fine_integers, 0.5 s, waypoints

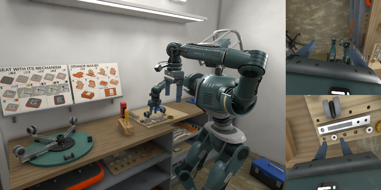R 315 -395 892, 6 -16 -98, -92 -38 1, 42. L 431 213 1202, 0 0 -100, 0 -100 0, 110. Base. Camera 771 931 1408, -26 -93 -25, -96 26 1
31523,-39500,89170,25193,-16847,2186,4239,43084,21348,120167,31410,4,-5,11000,0,0,0

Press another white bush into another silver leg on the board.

31480,-39846,86787,24253,-16233,4142,3768,43045,21308,120204,31412,3,1,11000,-20,-9,0
